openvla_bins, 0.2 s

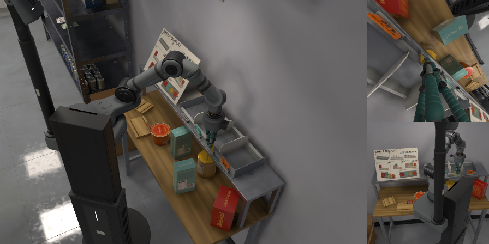R 133 110 1667, -4 73 69, -88 31 -37, 7. Base. Camera 1512, 4 -73 -68

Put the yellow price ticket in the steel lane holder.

128 130 130 128 128 128 0 128 128 128
